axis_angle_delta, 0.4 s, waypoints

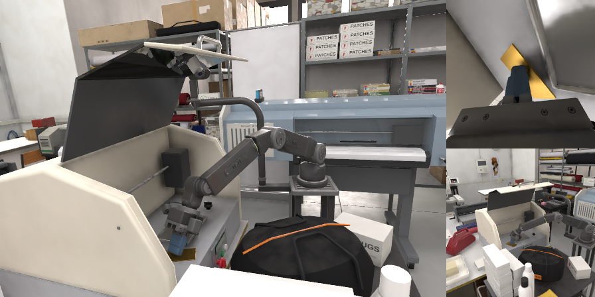R 551 -449 17, 53 -26 -81, -73 36 -59, 0. Camera 1161 -192 461, -95 -16 -25, -15 99 -6

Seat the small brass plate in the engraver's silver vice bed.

position: 0.5 0.0 -0.6; rotation: 0.01 0.04 1.00 13.1
